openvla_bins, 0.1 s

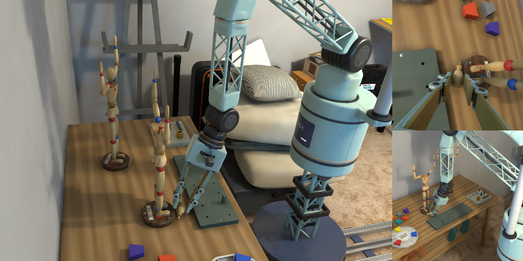R -45 254 1239, -38 89 25, -92 -36 -14, 34. Camera 889, 7 -86 -50

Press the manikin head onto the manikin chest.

129 117 122 127 125 125 0
